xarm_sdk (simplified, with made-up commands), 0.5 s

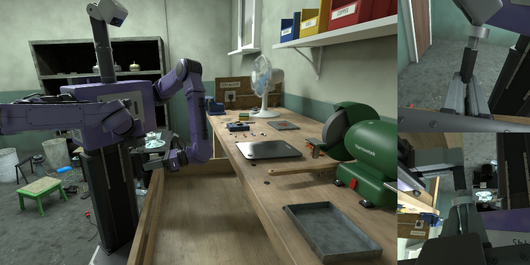R 303 -52 251, -46 60 -65, -66 -72 -20, 17. L 319 -42 157, -71 -68 -18, -68 73 -4, 10. Camera 933 -440 501, -63 72 -30, 76 65 -4
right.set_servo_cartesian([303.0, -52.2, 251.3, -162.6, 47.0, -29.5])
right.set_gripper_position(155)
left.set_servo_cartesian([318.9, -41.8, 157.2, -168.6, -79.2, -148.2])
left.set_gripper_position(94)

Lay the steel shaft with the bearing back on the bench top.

right.set_servo_cartesian([303.6, -50.7, 237.2, -163.1, 45.7, -29.9])
right.set_gripper_position(152)
left.set_servo_cartesian([316.5, -44.9, 166.6, -164.2, -80.7, -152.7])
left.set_gripper_position(0)
